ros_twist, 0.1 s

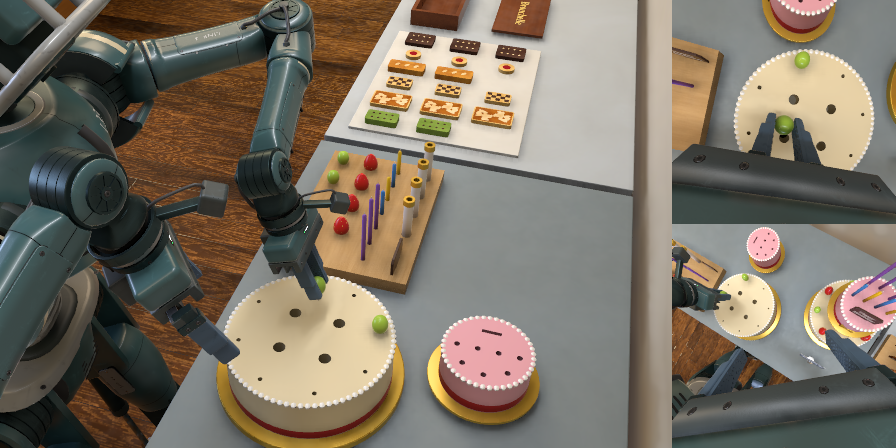R 327 -236 1250, 36 21 -91, 51 -86 0, 110. L 408 47 1005, 34 -7 -94, -19 -98 0, 24. Base. Camera 504 -745 1822, -6 75 -66, 100 9 0

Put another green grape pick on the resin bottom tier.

right_twist: {linear: {x: 0.000, y: 0.000, z: 0.000}, angular: {x: 0.00, y: 0.00, z: 0.00}}
right_gripper: {position: 0.110}
left_twist: {linear: {x: 0.022, y: -0.242, z: 0.021}, angular: {x: 0.05, y: 0.01, z: -0.29}}
left_gripper: {position: 0.020}
cmd_vel: {linear: {x: 0.000, y: 0.000}, angular: {z: 0.00}}
